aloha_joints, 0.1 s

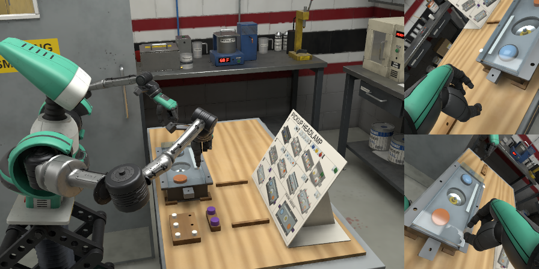R joints 101 43 -78 91 115 -74 -40, 514 -74 149, 0 1 -100, 4 100 1, 4, tips 15 33 124, 16 59 126, 7 45 62, -10 43 56, -22 42 51. L joints 76 94 -53 122 98 -63 0, 449 318 136, 1 0 -100, -87 49 -1, 22, tips 15 -21 124, 15 -73 125, 6 -43 74, -10 -40 66, -21 -39 59. Torso joints 208. Base. Camera 348 -1269 773, 14 91 -40, 99 -17 -3
[1.320, 1.640, -0.924, 2.127, 1.718, -1.095, -0.005, 0.23, 0.015, -0.021, 0.124, 0.015, -0.073, 0.125, 0.006, -0.043, 0.074, -0.010, -0.040, 0.066, -0.021, -0.039, 0.059, 1.769, 0.752, -1.356, 1.593, 2.008, -1.291, -0.697, 0.04, 0.015, 0.033, 0.124, 0.016, 0.059, 0.126, 0.007, 0.045, 0.062, -0.010, 0.043, 0.056, -0.022, 0.042, 0.051, 0.208, 0.000, 0.000, 0.000]

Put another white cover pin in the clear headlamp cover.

[1.320, 1.639, -0.924, 2.125, 1.719, -1.094, -0.006, 0.23, 0.015, -0.021, 0.124, 0.015, -0.073, 0.125, 0.006, -0.043, 0.074, -0.010, -0.040, 0.066, -0.021, -0.039, 0.060, 1.786, 0.586, -1.376, 1.481, 1.973, -1.252, -0.652, 0.00, 0.015, 0.041, 0.122, 0.017, 0.051, 0.123, 0.007, 0.045, 0.062, -0.010, 0.044, 0.055, -0.021, 0.041, 0.051, 0.208, 0.000, 0.000, 0.000]
